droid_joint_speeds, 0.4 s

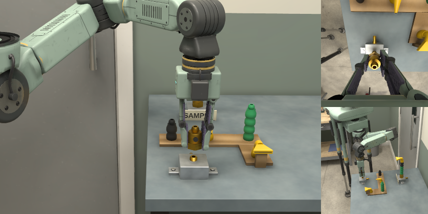R joints -38 109 78 117 67 91 -148, 594 -174 921, 0 0 -100, 91 -41 0, 28. Torso joints 600. Base. Camera 186 -847 1291, 41 84 -36, 90 -43 1

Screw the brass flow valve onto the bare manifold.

[0.00, -0.04, 0.09, 0.05, 0.08, -0.07, -0.02, 1.00, 0.000, 0.000, 0.000, 0.000]
